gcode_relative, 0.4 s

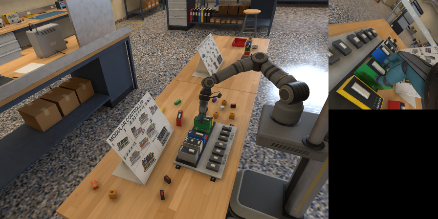R 475 128 104, -1 0 -100, 1 100 0, 26, tips 13 20 104, 18 59 105, 3 59 105. Base. Camera 213 1042 889, 40 -70 -60, -89 -44 -7

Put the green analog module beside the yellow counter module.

G91 G1 X-1.4 Y0.6 Z-19.2 A0.0 B-1.0 C0.0 S11.5
